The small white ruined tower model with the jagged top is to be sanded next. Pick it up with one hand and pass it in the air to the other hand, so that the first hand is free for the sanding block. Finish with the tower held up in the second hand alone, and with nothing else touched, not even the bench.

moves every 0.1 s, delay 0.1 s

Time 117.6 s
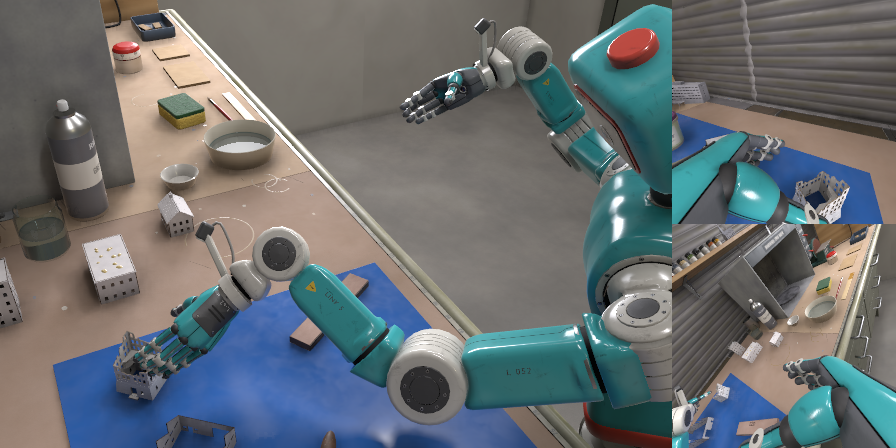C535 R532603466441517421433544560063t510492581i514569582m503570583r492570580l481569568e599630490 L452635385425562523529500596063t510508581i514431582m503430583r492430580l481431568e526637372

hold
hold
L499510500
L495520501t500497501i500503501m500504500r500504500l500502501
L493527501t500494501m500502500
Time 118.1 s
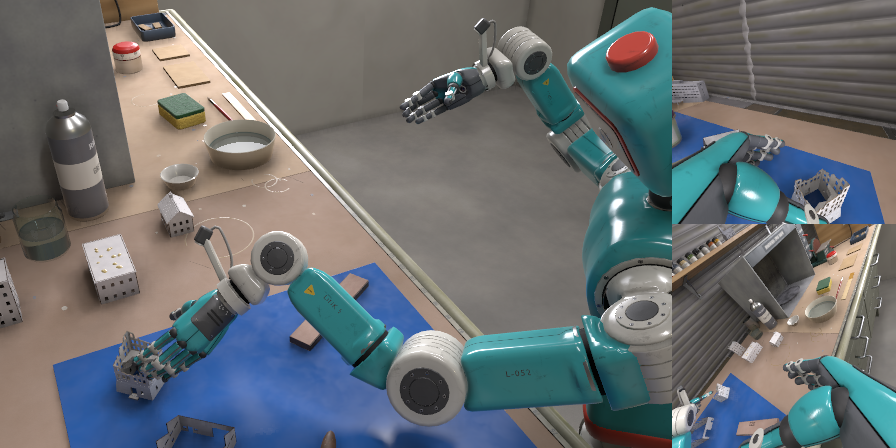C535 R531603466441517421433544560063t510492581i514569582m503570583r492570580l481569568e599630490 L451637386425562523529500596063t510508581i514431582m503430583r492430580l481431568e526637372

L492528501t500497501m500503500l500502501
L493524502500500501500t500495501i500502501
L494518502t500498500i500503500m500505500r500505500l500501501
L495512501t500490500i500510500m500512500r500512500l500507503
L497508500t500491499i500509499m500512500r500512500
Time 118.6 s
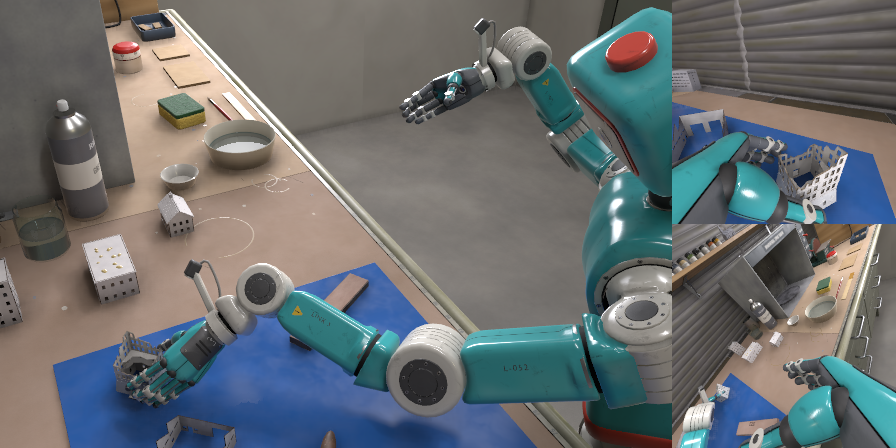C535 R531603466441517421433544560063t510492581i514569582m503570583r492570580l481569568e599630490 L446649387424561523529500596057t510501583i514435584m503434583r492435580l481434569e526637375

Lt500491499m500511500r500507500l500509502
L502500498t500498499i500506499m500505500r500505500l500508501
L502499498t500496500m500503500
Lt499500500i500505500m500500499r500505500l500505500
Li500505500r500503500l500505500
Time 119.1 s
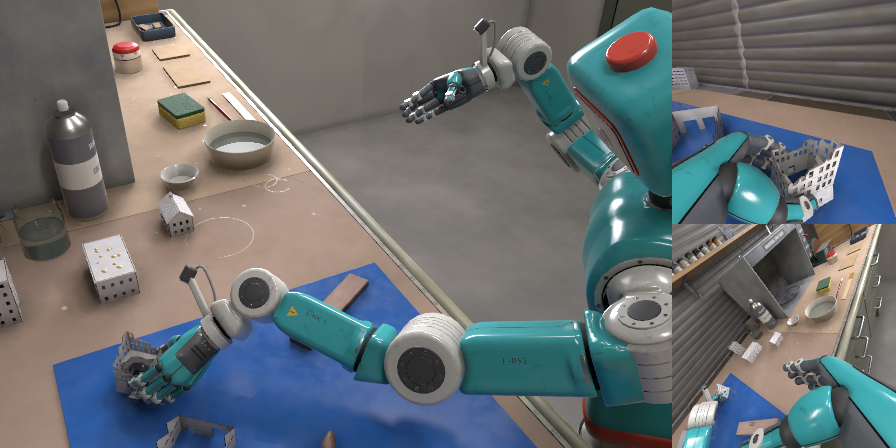C535 R531603466441517421433544560063t510492581i514569582m503570583r492570580l481569568e599630490 L444651387424561523529500596035t510493582i514448583m503448583r492447580l481446572e526635377

Lt500496500i500501500m500501500r500501500l500505500
Lt501488499i500502499m500503500
Lt502482498i500505499m500504500r500501500
Li500507499
Lt500485497i500509499m500506499r500503499l501501500
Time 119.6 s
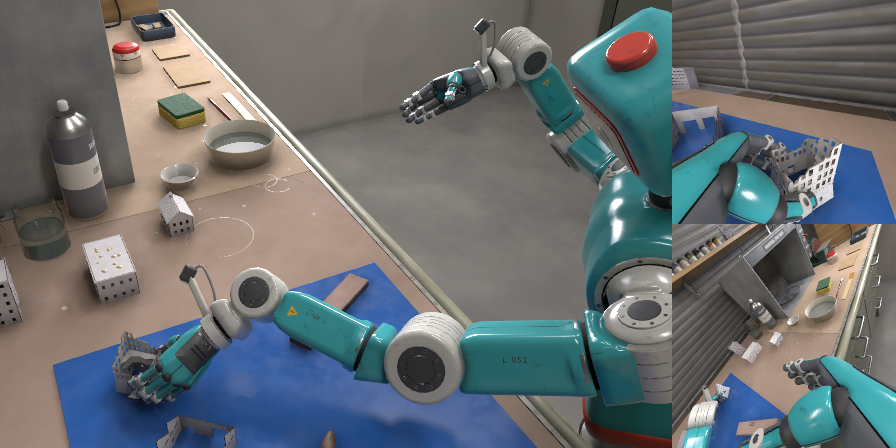C535 R531603466441517421433544560063t510492581i514569582m503570583r492570580l481569568e599630490 L444651387424561523529500596033t511491582i514448583m503448583r492447581l481452572e526635377

hold
hold
Lm500505499l500501500
R501500498 L503498498
R499500495501498501500 L504489498
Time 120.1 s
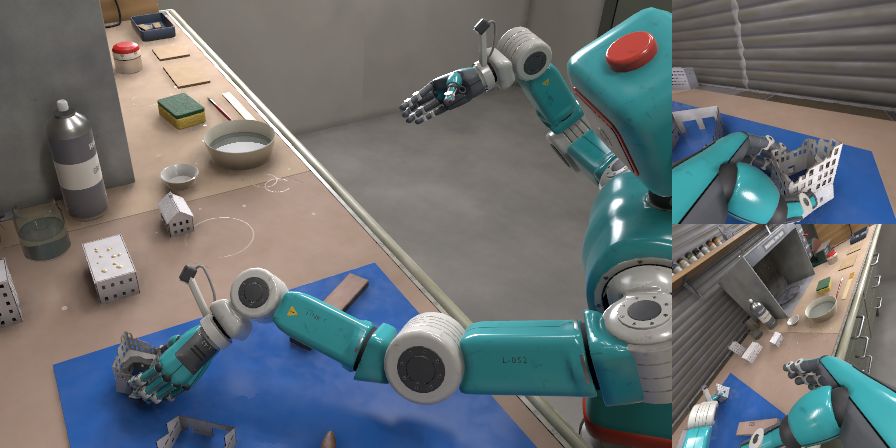C535 R531603466441517421433544560063t510492581i514569582m503570583r492570580l481569568e599630490 L444651387424561523529500596033t511491582i514449583m503449583r492448580l482453572e526635377

R496499492503495502500 L504479498
R492499488505493503500 L506470499500505500500
R488499484506491503500 L509465500500511499500
R486498482506490504500 L513463501500516499500
R485498481507489505500 L517462502499518500500t499485498
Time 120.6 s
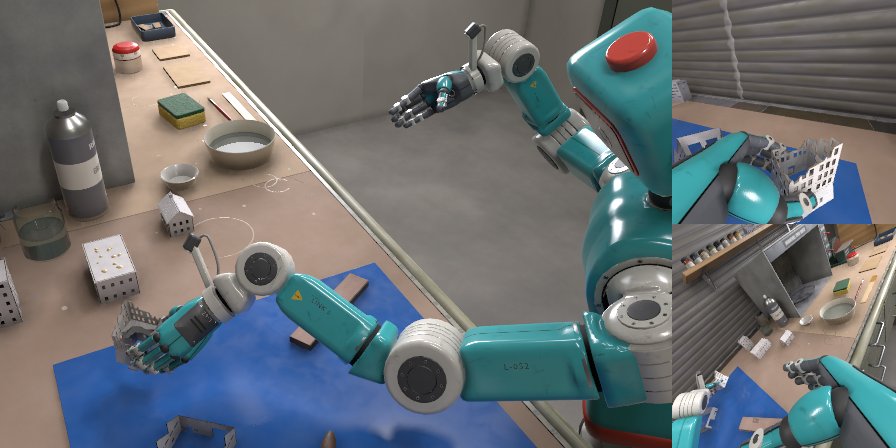C535 R528603462448520417425538555063t510492581i514569582m503570583r492570580l481569568e593630490 L446640388427562529536500593033t511491582i514449583m503449583r491448580l482453572e525635374

R485498481507489505500 L521463504499519500500
R484498481507489504500 L524466506500519500500
R484498481507488504500 L528469508500519500500e498498490
R484499481507488504500 L530473510499519500500e498497491
R484498481507489505500 L532476511499519499500
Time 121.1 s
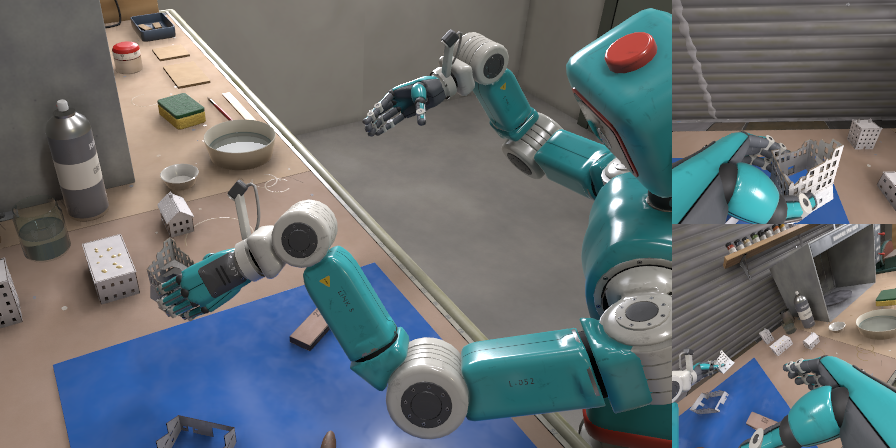C535 R518603451467528410412524540063t510492581i514569582m503570583r492570580l481569568e580630486 L459620392443563552568501573033t510492582i514449583m503449583r491448580l482453572e525636368

R485498481507489505500 L534479511500519499500
R485498481507488505500 L536482512500519500500
R485498481507488504500 L537485512500519500500
R485498481507489504500 L537487513500519499500
R486499480507489504500 L537489513499519499500
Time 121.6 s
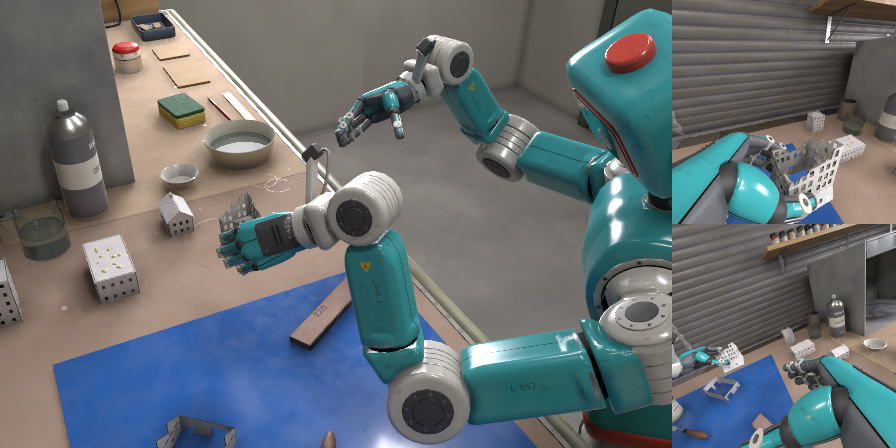C535 R510602441484538409403512523063t510492581i514569582m503570583r492570580l481569568e569628480 L477611399464564568589501546033t510492582i514449583m503449583r491448580l482453572e525636366

R487499480507489505500 L538490513499519499500e498496498
R488498480507489505500 L538491514500519500500e498494493
R490498480507489504500 L535493513500517499500e498494491
R493498481506491504500 L531495511500516499500e499494491
R496499485504493503500 L525497508500512499500e499495491
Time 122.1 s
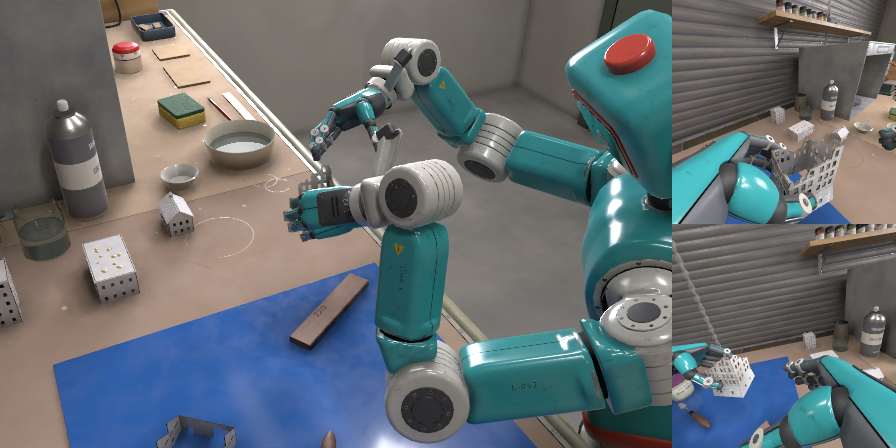C535 R503602431498549413400503503063t510492581i514569582m503570583r492570580l481569568e559624472 L497606407489565575599500514033t510492582i514449583m503449583r491448580l482453572e524633365

R499499489503495502500 L519497506500509500500e499495493
R501499494 L511498504e499497496
hold
R502500500500500500500
Lt500484497r501502500
hold
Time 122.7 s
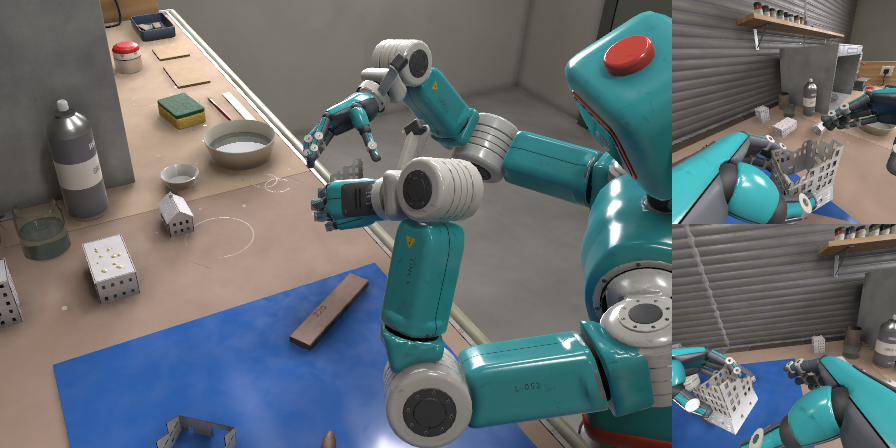C535 R502602427502552415400500497063t510492581i514569582m503570583r492570580l481569568e556622469 L503606409497565576600500504033t510492582i514449583m503449583r491448580l482453572e523631362

hold
R502499500
R503499500 L502499501
hold
hold
hold
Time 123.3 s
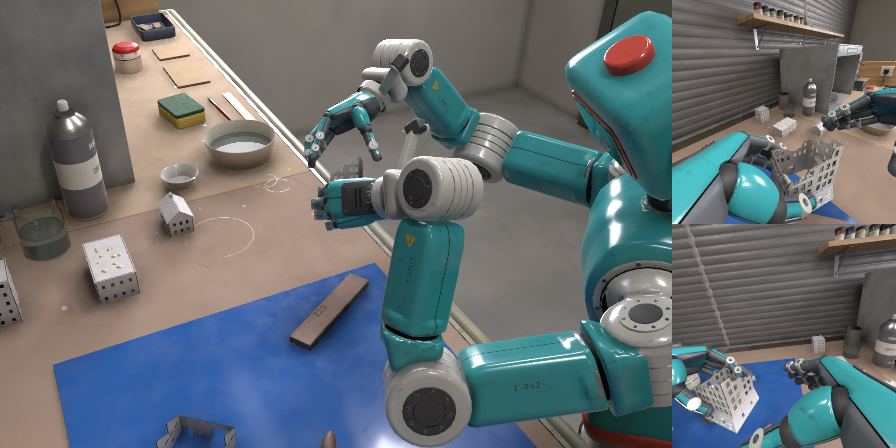C535 R503602428502552415400500497063t510492581i514569582m503570583r492570580l481569568e557622469 L503606409497565576600500504033t510492582i514449583m503449583r492448580l482453572e523631362

R502504492500499500500
R502508485t500503501i500497501m500496500r500496500l500498501
R502511480500498500500t500506502m500498500
R502511479t500503501m500497500r500497500l500498501
R502511481t500505501i500498500
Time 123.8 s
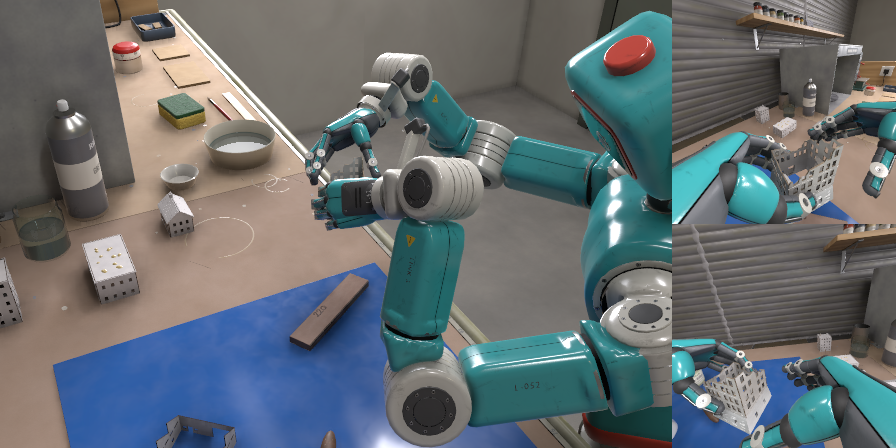C535 R503605422504552415400500496063t510495582i514567583m503567583r492567580l482567568e556624468 L503606409497565576600500504033t510492582i514449583m503449583r492448580l482453572e523631362

R503508485t500502500i500498500m500495500r500495500l500499501
R503506490t500509500i500490500m500488500r500488500l500493503
R502504493t500509499i500489500m500488500r500488500
Rt500508499i500490499m500489500r500490500l500491502
Rt500506499i500498499m500495500l500492501
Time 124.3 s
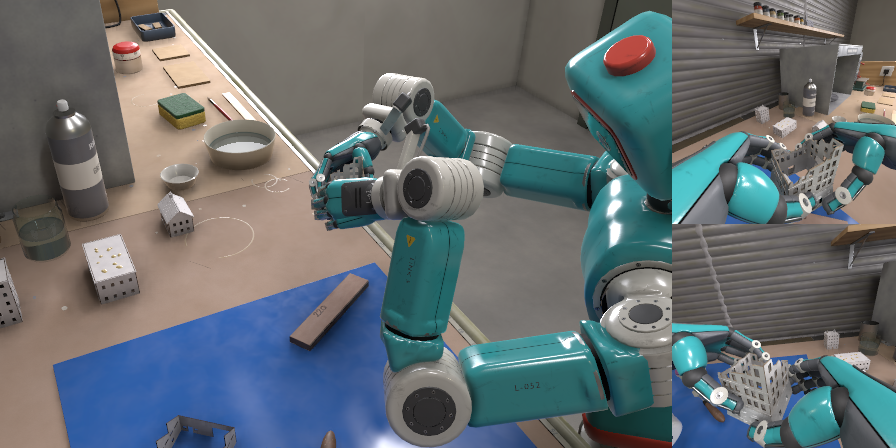C535 R503609415504552415400500495040t510506582i514556583m503555583r492555580l481560571e555627466 L503606409497565576600500504033t510492582i514449583m503449583r492448580l482453572e523631362

Rt500498500i500496500m500499500
Rt500505500i500498500m500499499r500496500l500494500
Rt500512499i500495500m500497499r500497500
Rt501517498i500494499m500496499r500499500
Rr500498499
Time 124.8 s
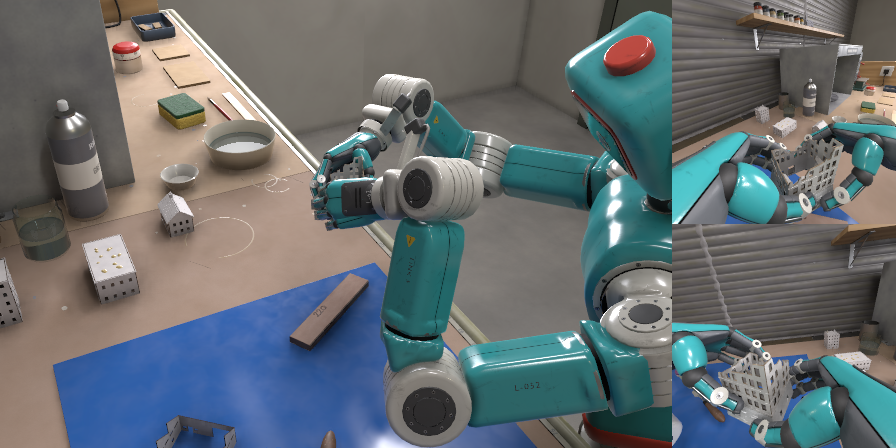C535 R503609415504552415400500495036t510507582i514552583m503554582r492551581l481550572e555627466 L503606409497565576600500504033t510492582i514449583m503449583r492448580l482453572e523631362

Rt500516497i500492499m500494499l500498500
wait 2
Lt500492499i500504499m500503499r500501500
Lt499500500i500500501m500501500r500500501
Lt500502500i500498500m500498500r500498500l500498500e500499496
Lt500504500i500496500m500496500r500496500l500495500
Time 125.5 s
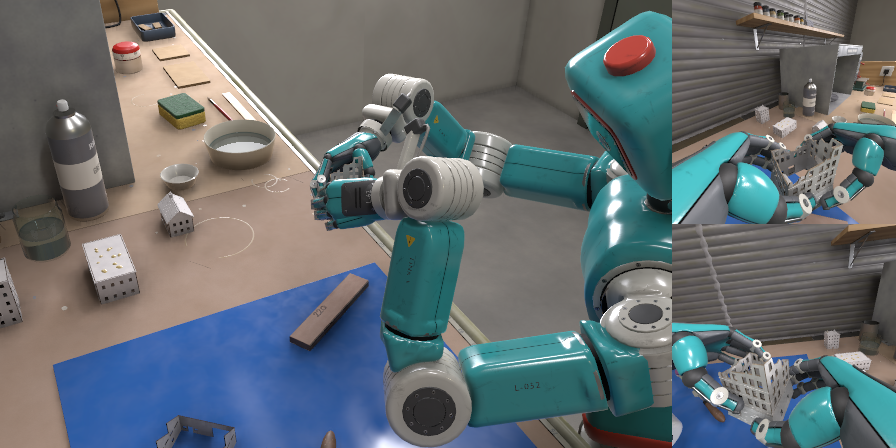C535 R503609415504552415400500495035t510507582i514552583m503553582r491551580l481548572e555627466 L503606409497565576600500504034t510492582i514448583m503448583r492447580l482453572e523631362

Lt500510500i500489500m500489500r500490499l500488500
Lt500515499i500485500m500483500r500484500l499482497
Lt500512499l500485496
Lt500506499i500493499l500491496
Ll500495498
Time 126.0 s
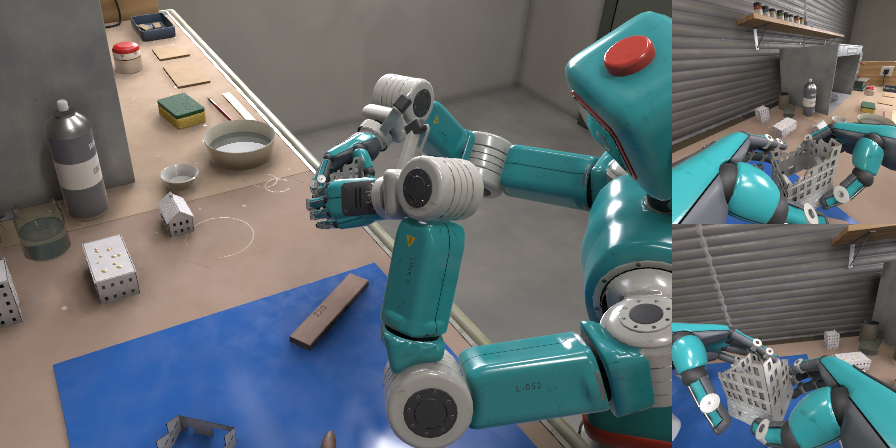C535 R503609415504552415400500495035t510508582i514552583m503553582r491551580l481548572e555627466 L503606409497565576600500504063t510507582i514433583m502432583r492432581l481436570e523631361

hold
hold
Le500499496
L502498498
L502494493e500494491
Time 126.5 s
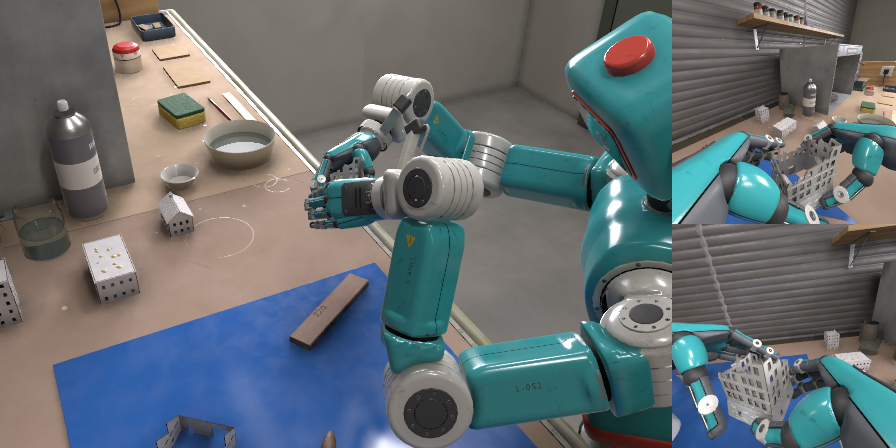C535 R503609415504552415400500495035t510508582i514552583m503553582r491551580l481548572e555627466 L503606409497565576600500504063t510508581i514431582m502430583r492430581l481431567e523630360

L502490485e501490483
L502486476e503486474
L503484467e507485466
L503485459e513484458
L503487456e518487456
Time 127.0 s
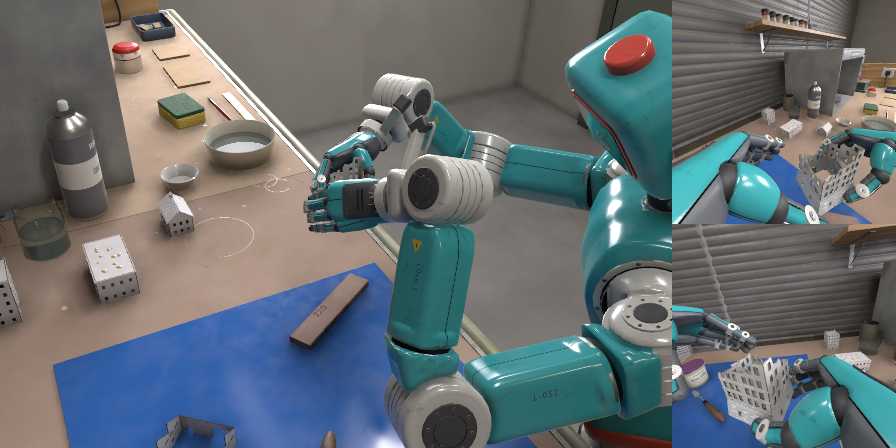C535 R503609415504552415400500495035t510508582i514552583m503553582r491551580l481548572e555627466 L503600400497565576600500504063t510508581i514431582m502430583r492430581l481431567e525624349

L503489458e519490463
L503490466e514494477
L503492475e509497487
L502495485
hold
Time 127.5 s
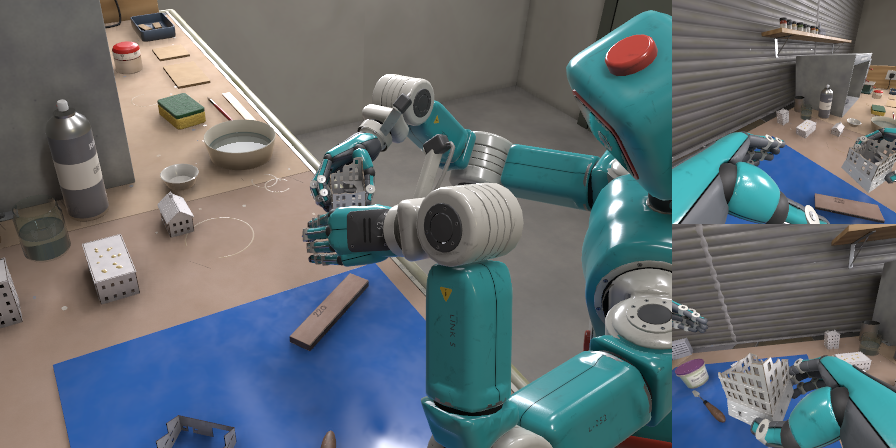C535 R503609415504552415400500495035t510508582i514552583m503553582r491551580l481548572e555627466 L504595380497565576600500504063t510508581i514431582m502430583r492430581l481431567e533620332

L502499499
hold
hold
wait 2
Ri499492499r501498500 L501499502
hold
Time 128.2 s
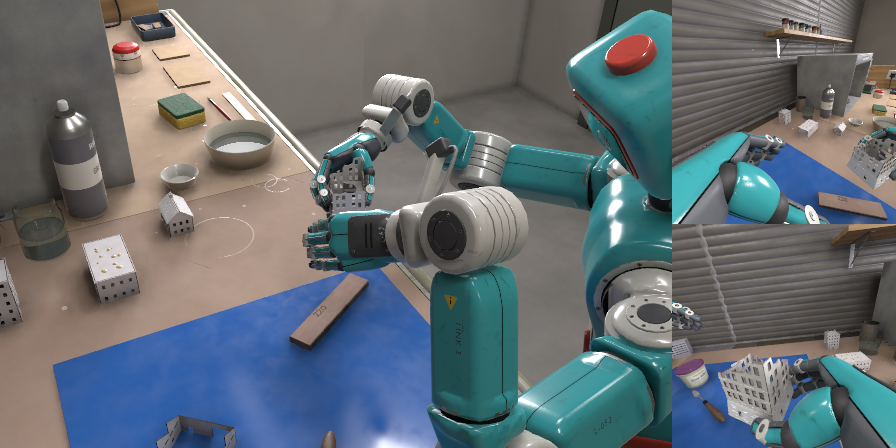C535 R503609415504552415400500495035t510508582i514552583m503553582r491551580l481548572e555627466 L504594378497565576600500504063t510508581i514431582m502430583r492430581l481431567e534619331

hold
L502500501
hold
hold
hold
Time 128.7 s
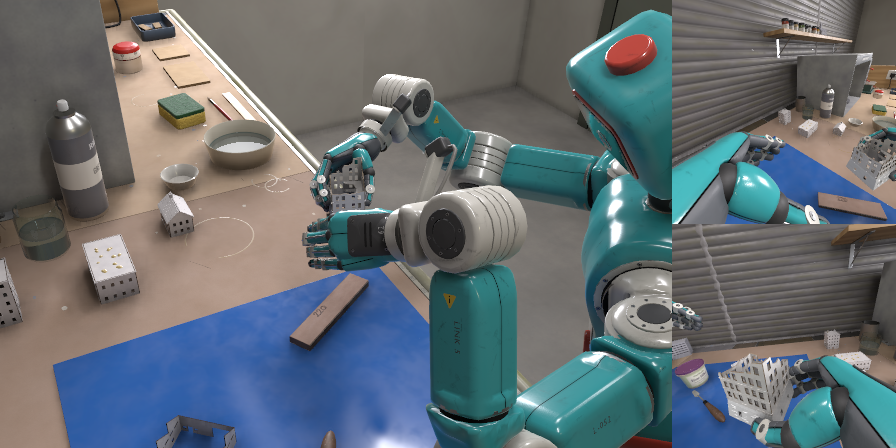C535 R503609415504552415400500495035t510508582i513552583m503553582r492552580l481548572e555627466 L504594378497565576600500504063t510508581i514431582m502430583r492430581l481431567e534619332

hold
hold
hold
hold
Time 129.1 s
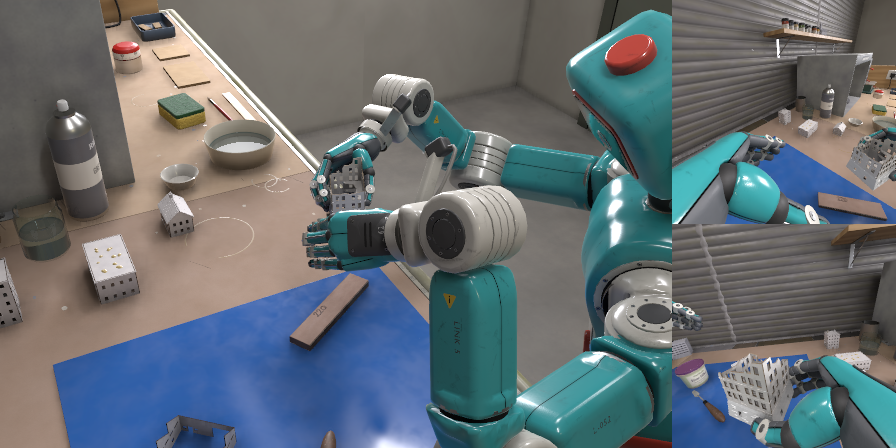C535 R503609415504552415400500495035t510508582i513552583m503553582r492552580l481548572e555627466 L504594378497565576600500504063t510508581i514431582m502430583r492430581l481431567e534619332

hold
hold
hold
hold
hold
hold
hold
hold
hold
hold
hold
hold
hold
hold
hold
hold
hold
hold
hold
hold
Rt499515498m500495500
hold
hold
hold
hold
hold
hold
hold
Rt501516498i500493499
hold
hold
hold
hold
hold
hold
hold
hold
hold
Rt502516498
hold
hold
hold
hold
hold
hold
hold
Rt499516498m500494499
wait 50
Rt499516497m501494498r500499500
hold
hold
hold
hold
hold
Rt502515498r500498500
hold
hold
hold
hold
hold
hold
hold
hold
hold
hold
hold
hold
hold
hold
hold
hold
hold
hold
hold
hold
hold
hold
hold
hold
hold
hold
hold
hold
hold
hold
hold
Rt500516498m499495500r501498500
done
